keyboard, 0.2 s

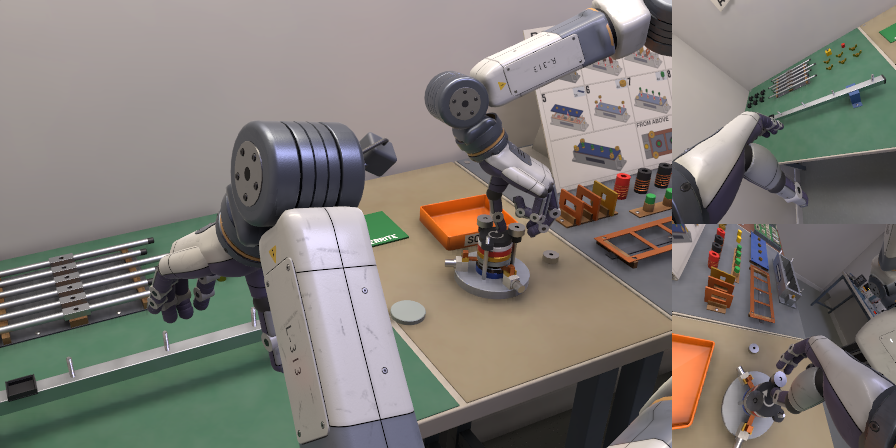R 261 568 971, -1 100 0, 100 1 -10, 29, tips 15 25 124, 24 69 125, 7 68 125, -10 40 66, -21 39 59. L -92 424 545, 0 100 0, 72 0 -70, 96, tips 15 12 123, 21 -106 124, 4 -106 125, -13 -107 122, -28 -104 102. Base. Camera 665, 0 50 86, 100 1 0

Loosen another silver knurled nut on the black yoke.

R> f1 e23 x1
